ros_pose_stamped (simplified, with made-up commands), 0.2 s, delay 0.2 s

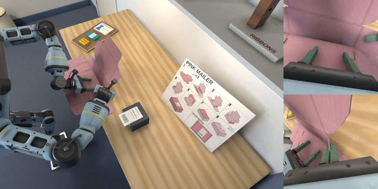R 574 -130 813, 20 65 -73, 66 -64 -40, 2. L 511 -23 778, 81 1 -59, 1 -100 0, 76. Base. Camera 482 -763 1694, 26 48 -84, 88 -47 0
right_pose: {position: {x: 0.5736, y: -0.1304, z: 0.8128}, orientation: {x: -0.881, y: -0.300, z: -0.213, w: 0.298}}
right_gripper: {position: 0.0021}
left_pose: {position: {x: 0.5110, y: -0.0235, z: 0.7778}, orientation: {x: -0.892, y: -0.004, z: -0.451, w: 0.005}}
left_gripper: {position: 0.0765}
base: {forward: 0.0000, left: 0.0000, turn_left: 0.000}

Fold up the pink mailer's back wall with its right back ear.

right_pose: {position: {x: 0.5678, y: -0.1390, z: 0.8113}, orientation: {x: -0.709, y: -0.518, z: -0.317, w: 0.359}}
right_gripper: {position: 0.0000}
left_pose: {position: {x: 0.5101, y: -0.0213, z: 0.7662}, orientation: {x: -0.898, y: 0.001, z: -0.440, w: 0.014}}
